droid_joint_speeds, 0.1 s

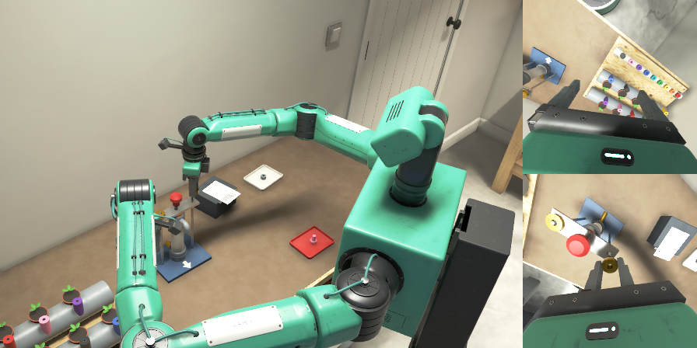R joints 78 29 -75 84 78 -97 -148, 666 -149 263, 0 0 -100, 35 -94 0, 28. L joints 91 47 -82 103 92 -98 55, 585 241 350, 0 0 -100, 0 100 0, 110. Torso joints 721. Base. Camera 14 989 1346, 28 -74 -61, -91 -41 7

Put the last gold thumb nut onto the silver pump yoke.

[0.07, -0.01, -0.14, -0.04, 0.07, 0.10, 0.00, 1.00, 0.00, 0.00, 0.00, 0.00, 0.00, 0.00, 0.00, 0.00, -0.002, 0.000, 0.000, 0.00]
